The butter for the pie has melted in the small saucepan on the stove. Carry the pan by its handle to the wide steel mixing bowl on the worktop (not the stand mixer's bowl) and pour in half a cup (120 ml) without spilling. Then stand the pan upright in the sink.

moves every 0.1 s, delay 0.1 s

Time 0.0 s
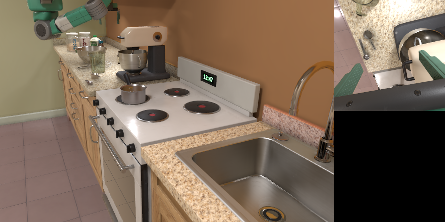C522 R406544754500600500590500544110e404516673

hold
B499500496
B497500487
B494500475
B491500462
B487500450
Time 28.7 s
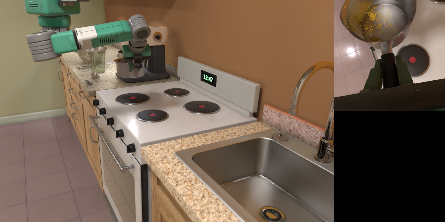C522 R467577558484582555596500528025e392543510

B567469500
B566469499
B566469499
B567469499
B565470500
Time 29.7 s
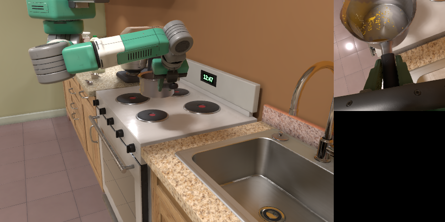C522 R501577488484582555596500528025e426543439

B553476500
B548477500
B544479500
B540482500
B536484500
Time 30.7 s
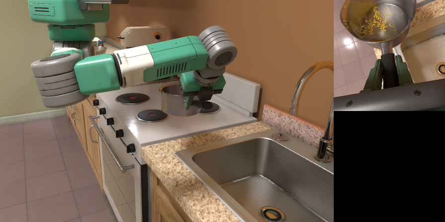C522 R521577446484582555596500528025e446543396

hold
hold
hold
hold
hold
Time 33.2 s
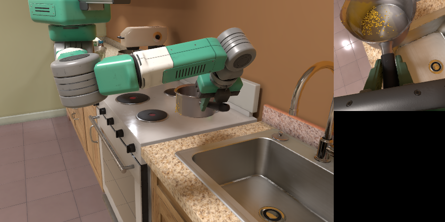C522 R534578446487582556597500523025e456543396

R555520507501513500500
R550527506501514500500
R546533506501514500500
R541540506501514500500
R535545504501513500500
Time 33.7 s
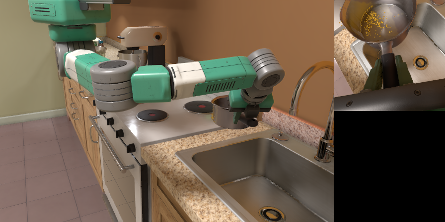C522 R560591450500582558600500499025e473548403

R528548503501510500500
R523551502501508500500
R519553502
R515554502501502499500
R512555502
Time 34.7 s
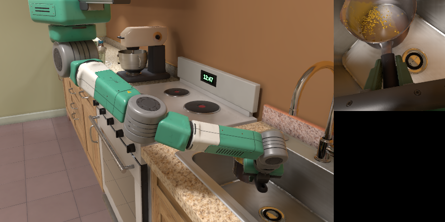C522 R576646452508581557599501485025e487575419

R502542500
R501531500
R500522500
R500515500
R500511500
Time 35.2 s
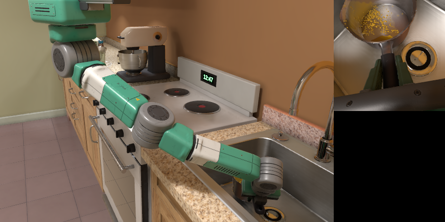C522 R577664452509582557599500485025e492584430

R501508500
R500504500
hold
R499501500
hold
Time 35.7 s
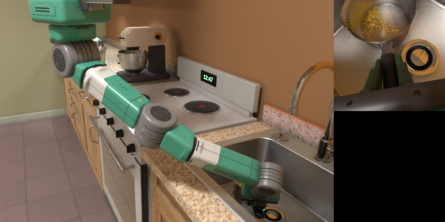C522 R577667452509581558599500485025e493586433

hold
hold
R499502501499500500538
hold
hold
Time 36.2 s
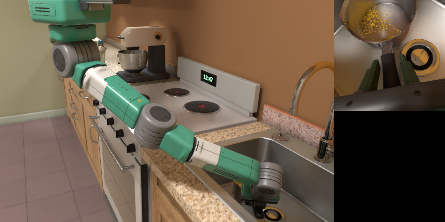C522 R577667452509581557599500485049e493586432

hold
hold
R500496500
R501489500
R501479499
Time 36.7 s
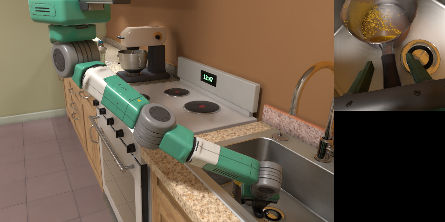C522 R577666452509582557599500485063e493586432

R500470500500500500540
R500459500500500500540
R500451500500500500532
R500447500e493471478
R500446501
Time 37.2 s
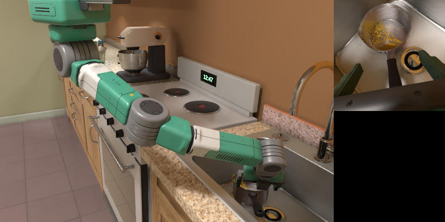C522 R577647452509582557599500484110e489578422

R500446500
R500447501
R500454500
R500464501
R500477500
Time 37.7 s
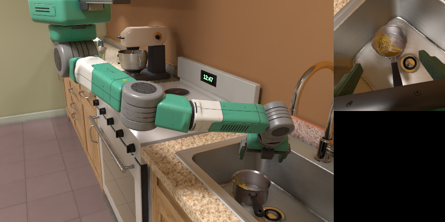C522 R577621453509582557599500484110e486564414

hold
hold
hold
hold
hold
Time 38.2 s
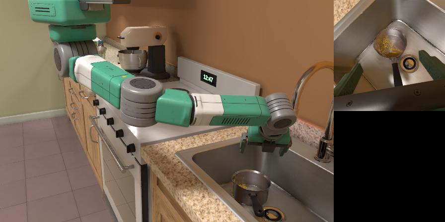C522 R577617453509582557599500485110e486561413

hold
hold
hold
hold
hold
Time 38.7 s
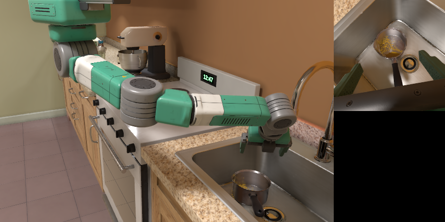C522 R577617453509582557599500485110e486561413

hold
hold
hold
hold
hold
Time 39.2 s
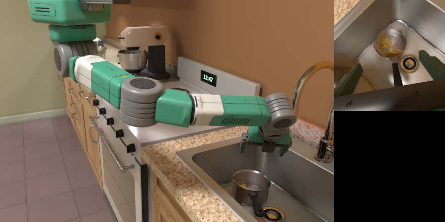C522 R577617453509582557599500485110e486561413

hold
hold
hold
hold
hold
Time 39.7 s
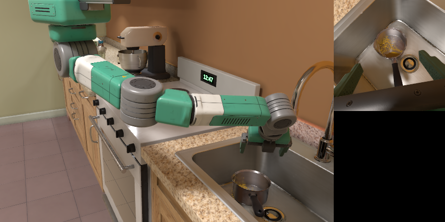C522 R577617453509582557599500485110e486561413

done
